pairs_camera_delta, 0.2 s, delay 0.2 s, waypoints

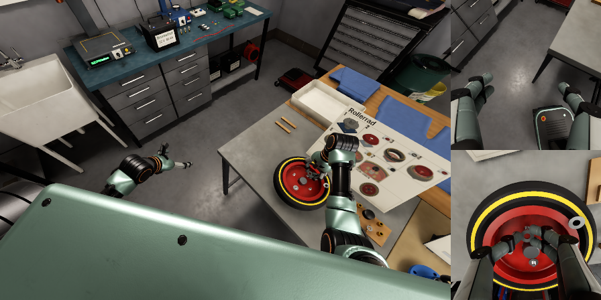R 384 102 750, 0 52 86, 54 72 -43, 11, tips 0 -15 145, 12 13 146, -12 14 146. L -211 39 730, 25 -8 97, 92 34 -21, 107, tips 0 63 145, 12 -61 147, -12 -62 147. Base. Camera 797, 0 -51 -86

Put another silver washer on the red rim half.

R: position x=+0 y=+5 z=+9 rotation rx=+0.3 ry=+0.0 rz=+0.0 grip=-10 thumb thumb_x=+0 thumb_y=+12 thumb_z=-5 index index_x=+0 index_y=-10 index_z=-3 middle middle_x=+0 middle_y=-10 middle_z=-4 | L: position x=+1 y=+1 z=-1 rotation rx=-0.1 ry=+0.3 rz=-0.4 grip=-1 thumb thumb_x=+0 thumb_y=+0 thumb_z=+0 index index_x=+0 index_y=+0 index_z=+0 middle middle_x=+0 middle_y=-1 middle_z=-1 | base forward=+0 left=+0 turn_left=+0.0
